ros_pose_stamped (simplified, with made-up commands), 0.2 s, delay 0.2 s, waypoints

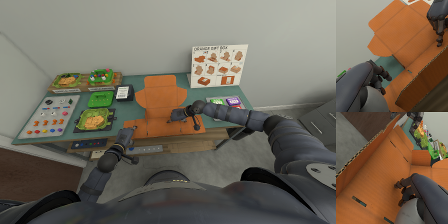R 478 -100 13, 22 -2 -98, 6 100 -1, 71, tips 15 -11 122, 15 105 124, 6 44 74, -10 40 66, -21 39 60. L 393 160 54, 41 -12 -91, -87 24 -42, 49, tips 15 -3 125, 15 -91 125, 6 -44 74, -10 -40 66, -22 -39 60. Base. Head -6 56. Camera 118 -6 669, 56 -6 -83, -10 -99 0
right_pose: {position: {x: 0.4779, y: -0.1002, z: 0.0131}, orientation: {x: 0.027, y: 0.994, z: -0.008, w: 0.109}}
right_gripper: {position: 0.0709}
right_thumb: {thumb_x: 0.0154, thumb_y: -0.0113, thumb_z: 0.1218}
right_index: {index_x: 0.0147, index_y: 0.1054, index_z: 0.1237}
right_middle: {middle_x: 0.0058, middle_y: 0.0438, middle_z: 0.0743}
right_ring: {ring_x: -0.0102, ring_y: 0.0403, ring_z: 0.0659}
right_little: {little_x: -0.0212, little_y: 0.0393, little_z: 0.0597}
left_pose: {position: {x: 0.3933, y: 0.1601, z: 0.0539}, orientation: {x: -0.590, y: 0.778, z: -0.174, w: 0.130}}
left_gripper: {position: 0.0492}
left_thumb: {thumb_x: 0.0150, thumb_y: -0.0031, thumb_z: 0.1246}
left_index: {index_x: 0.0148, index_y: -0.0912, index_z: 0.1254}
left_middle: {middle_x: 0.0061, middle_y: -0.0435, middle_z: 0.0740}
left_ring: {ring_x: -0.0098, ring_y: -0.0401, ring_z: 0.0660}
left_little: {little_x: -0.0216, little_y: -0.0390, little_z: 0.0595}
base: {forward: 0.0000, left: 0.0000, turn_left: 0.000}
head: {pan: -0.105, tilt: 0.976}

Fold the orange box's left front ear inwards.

right_pose: {position: {x: 0.4760, y: -0.1056, z: 0.0012}, orientation: {x: 0.029, y: 0.994, z: -0.020, w: 0.106}}
right_gripper: {position: 0.0564}
right_thumb: {thumb_x: 0.0182, thumb_y: -0.0087, thumb_z: 0.1232}
right_index: {index_x: 0.0173, index_y: 0.0917, index_z: 0.1277}
right_middle: {middle_x: 0.0058, middle_y: 0.0437, middle_z: 0.0742}
right_ring: {ring_x: -0.0103, ring_y: 0.0404, ring_z: 0.0666}
right_little: {little_x: -0.0208, little_y: 0.0394, little_z: 0.0594}
left_pose: {position: {x: 0.4233, y: 0.1370, z: 0.0632}, orientation: {x: -0.590, y: 0.778, z: -0.173, w: 0.131}}
left_gripper: {position: 0.0490}
left_thumb: {thumb_x: 0.0149, thumb_y: -0.0030, thumb_z: 0.1245}
left_index: {index_x: 0.0149, index_y: -0.0913, index_z: 0.1254}
left_middle: {middle_x: 0.0061, middle_y: -0.0434, middle_z: 0.0741}
left_ring: {ring_x: -0.0099, ring_y: -0.0403, ring_z: 0.0659}
left_little: {little_x: -0.0206, little_y: -0.0388, little_z: 0.0595}
base: {forward: 0.0002, left: 0.0000, turn_left: -0.001}
head: {pan: -0.113, tilt: 0.972}
